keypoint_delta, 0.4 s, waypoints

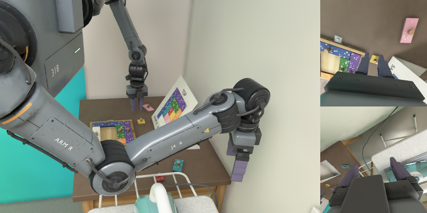R 231 508 603, 0 100 0, -10 0 -100, 94. L -76 716 1239, 0 100 0, 93 0 38, 27. Base. Camera 782, 3 49 87, 100 -6 0

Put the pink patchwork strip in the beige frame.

R500500500 L554512610496499506502499493 B500500500
